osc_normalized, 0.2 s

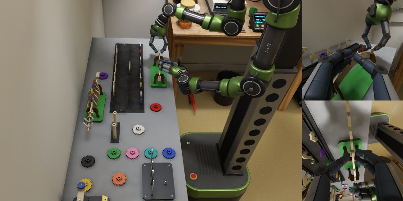R 406 -283 966, -10 32 -94, -99 1 11, 14, tips 0 -16 145, 12 15 147, -12 16 146. L 397 -148 988, 67 -74 -8, -74 -65 -17, 3, tips 0 11 146, 12 -10 147, -12 -9 147. Base. Camera 549 1067 1945, -6 -69 -72, -100 4 5

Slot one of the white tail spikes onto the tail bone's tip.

[0.003, -0.005, 0.045, 0.000, 0.000, 0.000, 0.77, 0.000, 0.000, 0.000, 0.000, 0.000, 0.000, 0.000, 0.000, 0.000, 0.001, -0.005, -0.001, 0.000, 0.000, 0.000, 0.96, 0.000, 0.000, 0.000, 0.000, 0.000, 0.000, 0.000, 0.000, 0.000, 0.000, 0.000, 0.000]
